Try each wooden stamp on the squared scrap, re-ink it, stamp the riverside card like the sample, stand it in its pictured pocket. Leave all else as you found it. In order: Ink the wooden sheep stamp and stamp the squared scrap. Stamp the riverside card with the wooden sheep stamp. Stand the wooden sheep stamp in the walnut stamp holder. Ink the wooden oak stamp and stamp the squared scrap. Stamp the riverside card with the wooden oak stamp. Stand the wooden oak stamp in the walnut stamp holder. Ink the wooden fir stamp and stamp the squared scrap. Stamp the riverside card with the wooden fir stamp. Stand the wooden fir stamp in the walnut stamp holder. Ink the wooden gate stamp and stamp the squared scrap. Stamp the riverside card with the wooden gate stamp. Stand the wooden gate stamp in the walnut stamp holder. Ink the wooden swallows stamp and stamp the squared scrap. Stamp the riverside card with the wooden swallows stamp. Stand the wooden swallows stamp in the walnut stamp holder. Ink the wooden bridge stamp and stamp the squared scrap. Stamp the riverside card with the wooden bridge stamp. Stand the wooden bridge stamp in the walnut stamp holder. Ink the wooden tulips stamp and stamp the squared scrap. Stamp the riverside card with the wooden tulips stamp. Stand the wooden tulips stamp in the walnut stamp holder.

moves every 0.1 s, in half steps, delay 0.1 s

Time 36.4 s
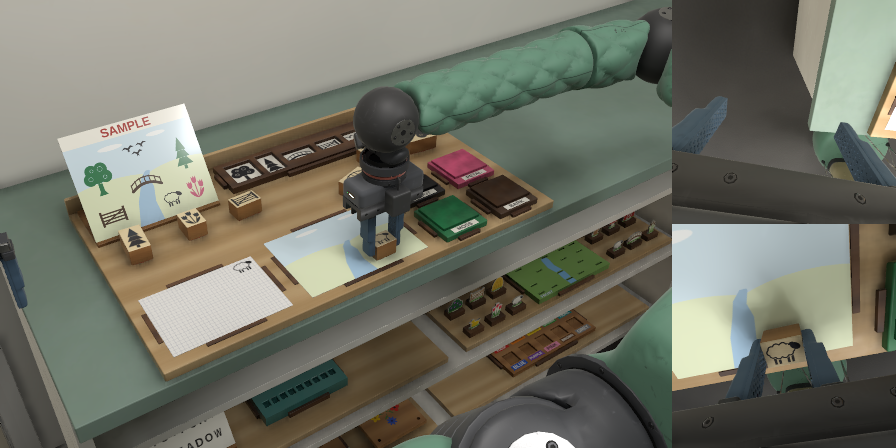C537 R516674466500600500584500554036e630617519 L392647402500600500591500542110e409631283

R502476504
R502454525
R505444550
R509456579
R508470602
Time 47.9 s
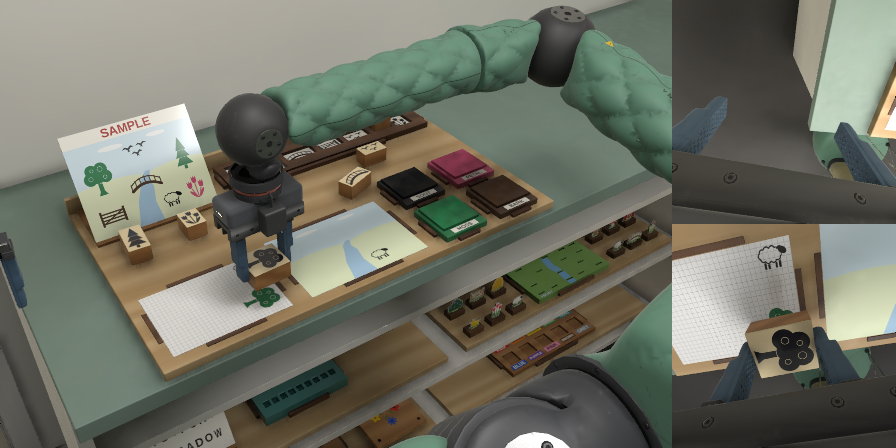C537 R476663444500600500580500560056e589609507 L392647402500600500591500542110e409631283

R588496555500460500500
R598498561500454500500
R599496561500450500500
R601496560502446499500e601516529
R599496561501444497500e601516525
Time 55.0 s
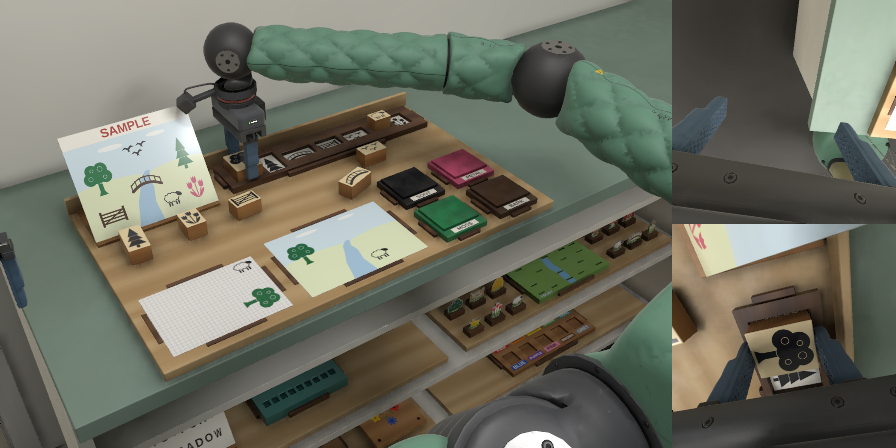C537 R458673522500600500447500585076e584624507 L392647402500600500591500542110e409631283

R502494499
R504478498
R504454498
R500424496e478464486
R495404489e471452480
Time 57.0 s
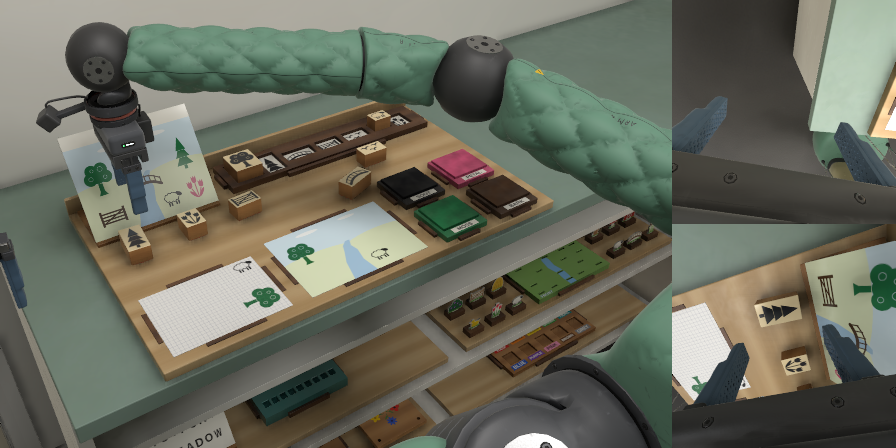C537 R423657470500600500452500588076e549614480 L392647402500600500591500542110e409630284

R498556490
R503528497
hold
hold
R502496499
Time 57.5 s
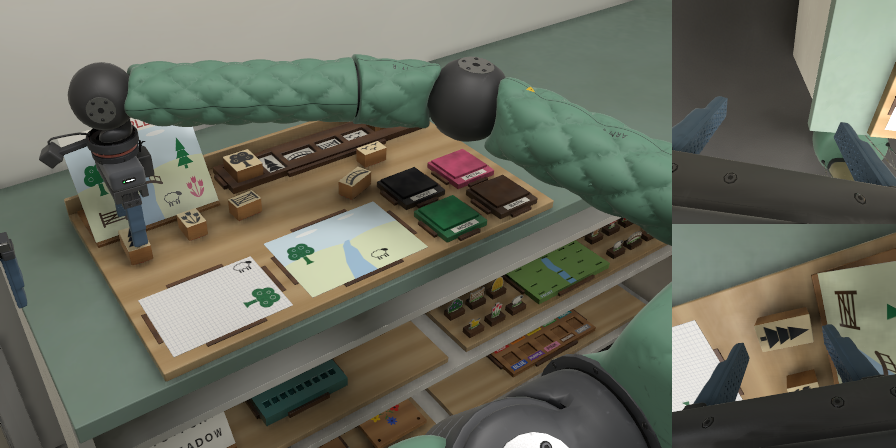C537 R422665469500600500452500588076e549618480 L392647402500600500591500542110e409631283

R502500499
R502516499
R502532499e488520488
R502540499
R503532501
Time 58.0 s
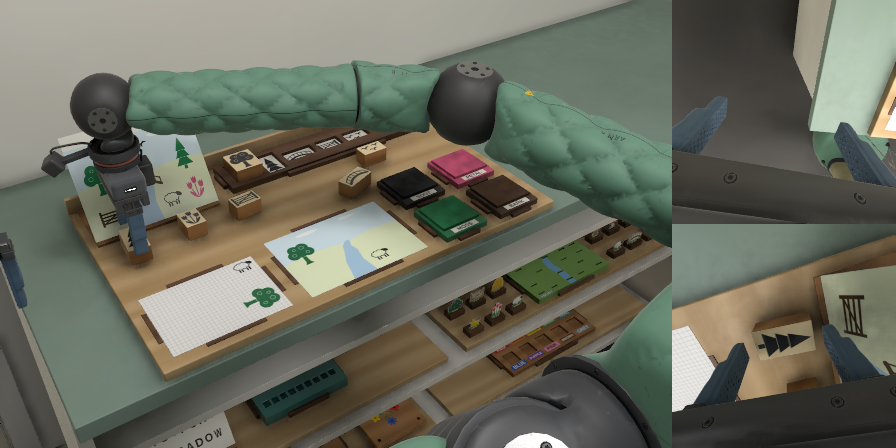C537 R422671469500600500452500588076e549621481 L392647402500600500591500542110e409631284

R504518498
hold
hold
hold
R502496499502500499460
R502498499500500500460
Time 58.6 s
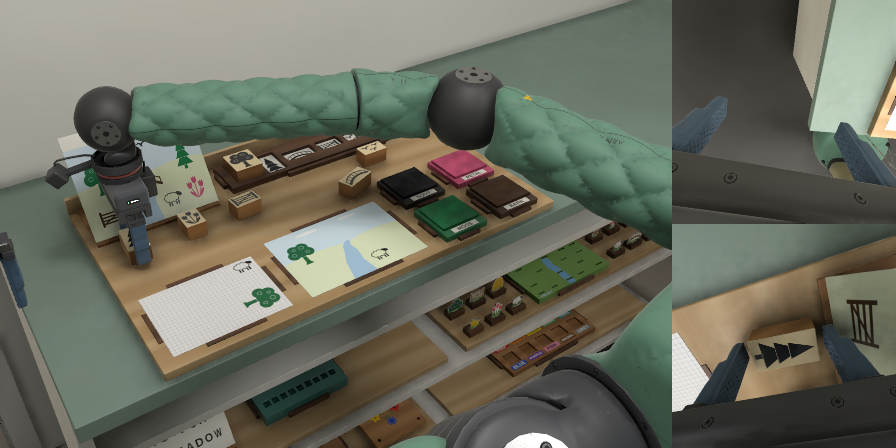C537 R422674469500600500452500588076e549622481 L392647402500600500591500542110e409631283

R502498499501500502460
R504496500501500502460
R504496500500500500490
R504496498500500500490
R504486498500500500490
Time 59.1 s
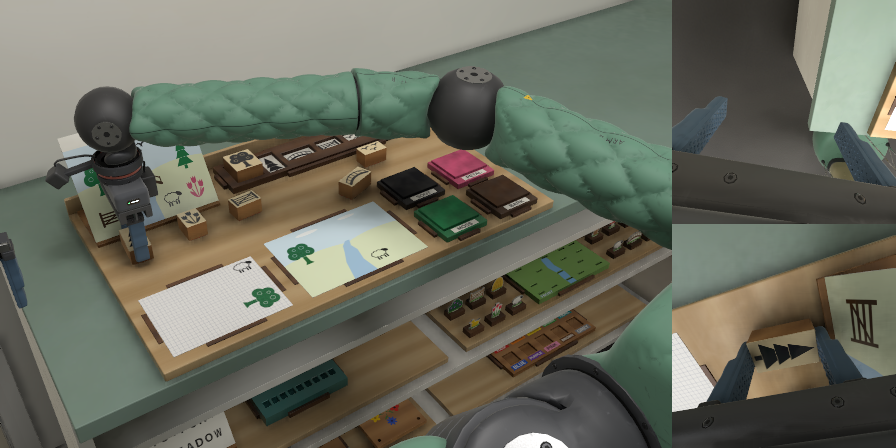C537 R422674469500600500452500588059e549622481 L392647402500600500591500542110e409631284

R504466498
R509450500
R518442501
R537452503e514480511
R558474507
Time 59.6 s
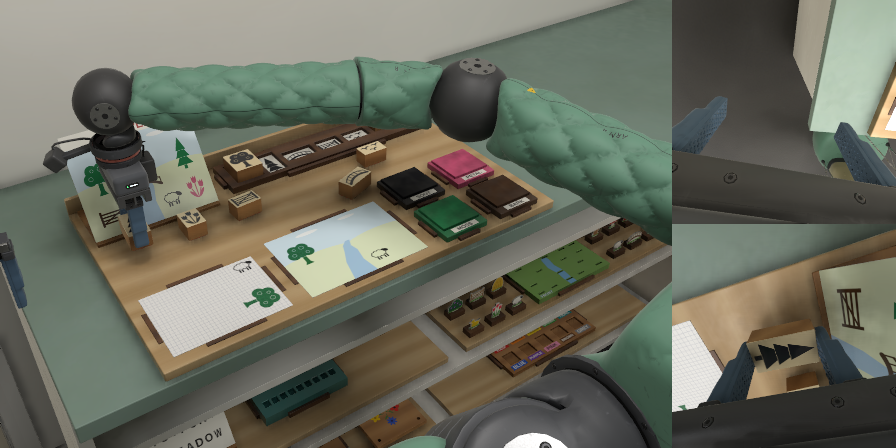C537 R424665469500600500452500588059e552617483 L392647402500600500591500542110e409631284

R583490513
R601498516
R613496517e583508564
R615496517499498498500e585506558
R619496517e591506556
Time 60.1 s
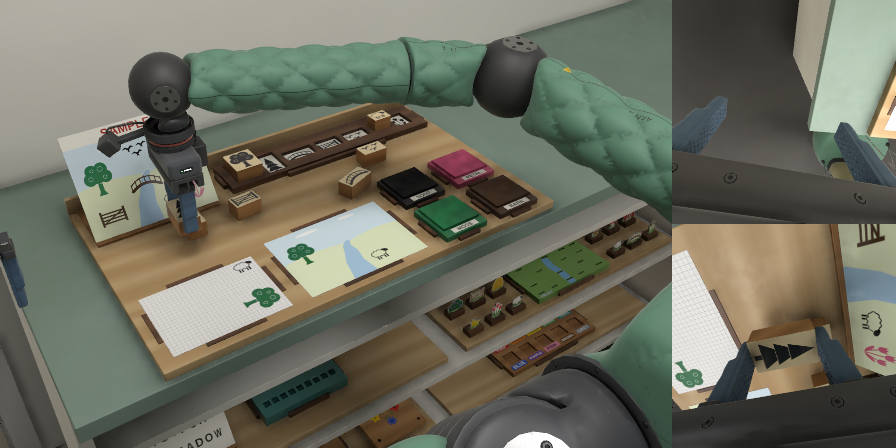C537 R447663473499600501452499588059e574617500 L392647402500600500591500542110e409630283

R617498516e590508550
R615498517e590508545
R617498516499498498500e593508542
R617496516
R617496518
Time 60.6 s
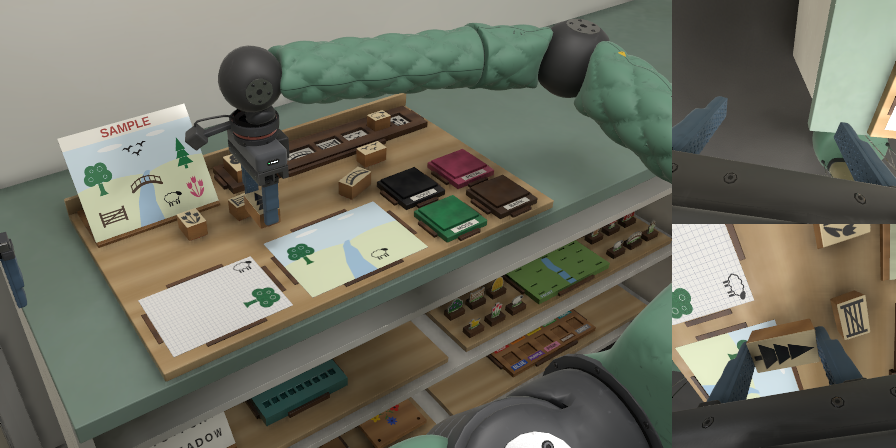C537 R476663477500600501451499587059e601617513 L392647402500600500591500542110e409631283

R615496517
R615498517500498500500e597510525
R616498518e604508521
R617498518e604508517
R619498517e604512513
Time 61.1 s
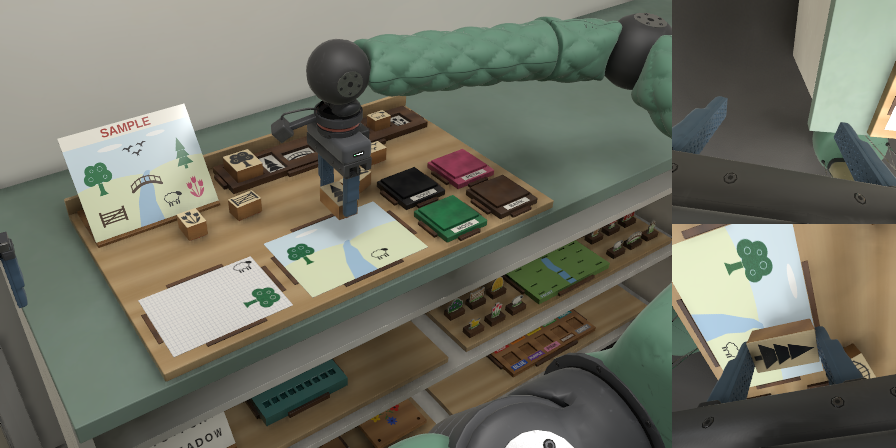C537 R506663482499600501450499587059e630619519 L392647402500600500591500542110e409631283

R615498517499498498500e604510508
R613498517e602510503
R613498517e607510498
R603500515e599512495
R585504513e578512494
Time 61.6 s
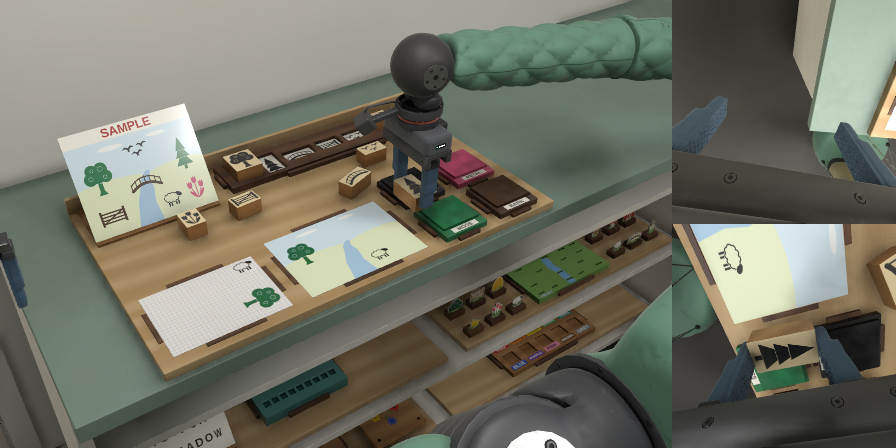C537 R535663486500600501449499586059e659620520 L392647402500600500591500542110e409631283

R553514507
R528528503
R512536501
R504534500
R504524498
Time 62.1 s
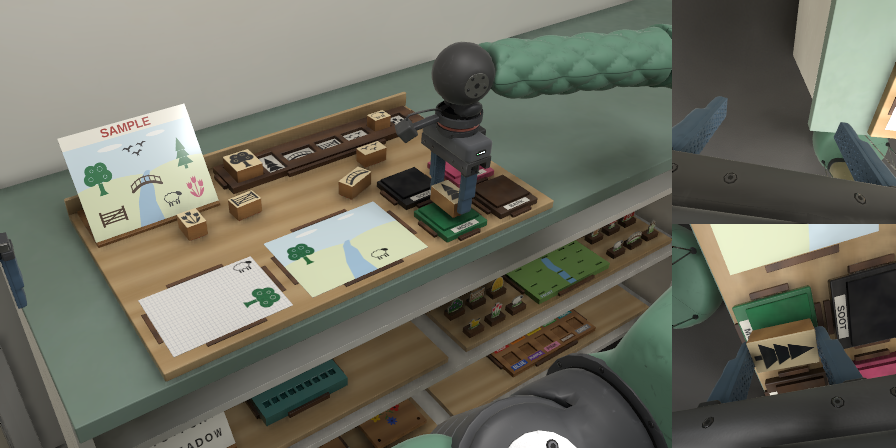C537 R544670488500600501449500586059e666624519 L392647402500600500591500542110e409631283

hold
hold
hold
hold
R501496497
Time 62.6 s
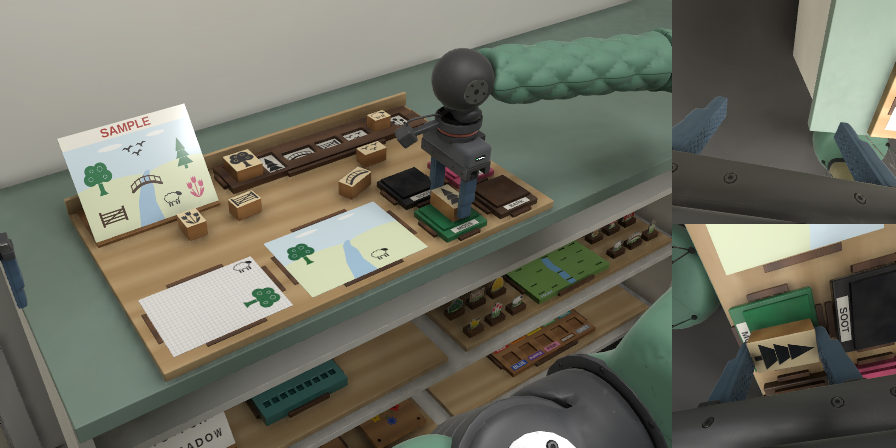C537 R544670488500600501449500586059e666625519 L392647402500600500591500542110e409631283

R498478495
R479466487
R457464478e442476506
R428476466500498500500
R408488456
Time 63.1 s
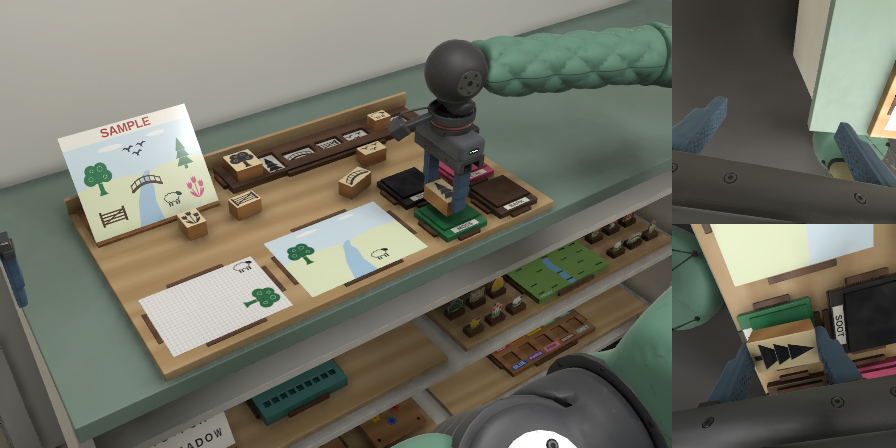C537 R538665485500600501449500586059e656620520 L392647402500600500591500542110e409631283

R398498453
R398498453e378496497
R397496452e376496492
R400494453501498502500e380494486
R399496451e380500481
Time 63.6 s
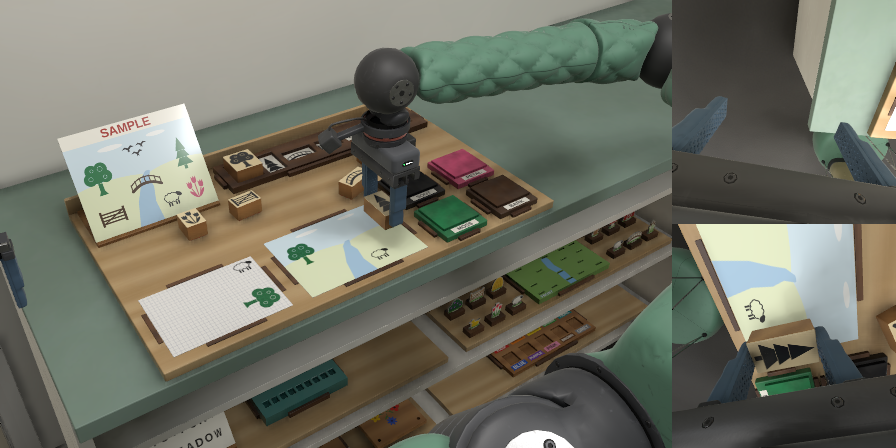C537 R511664473501600500448500586059e625618519 L392647402500600500591500542110e409630283

R397498452e382502476
R397498452e381500470
R397498452501498502500e384504466
R398496454e389502462
R400496453e391500457
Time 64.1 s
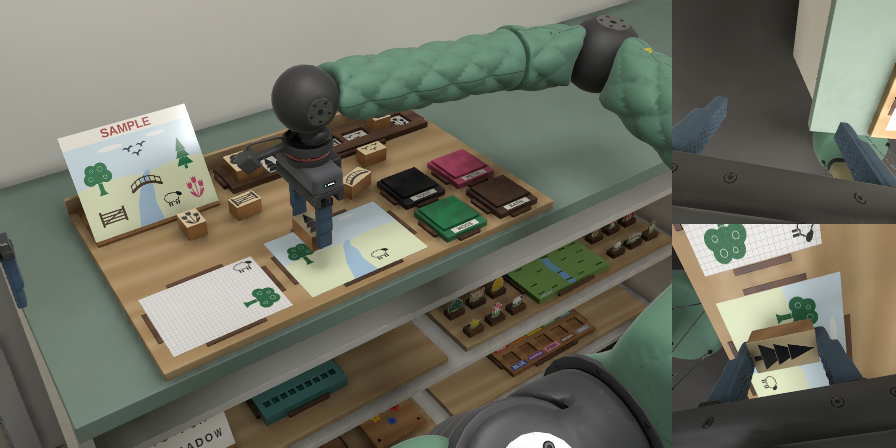C537 R484664461501600500447500585059e597617511 L392647402500600500591500542110e409630283

R400498453e390502451
R405500455e399508451
R427516465499498503500e420514459
R450532476e443526471
R478538490
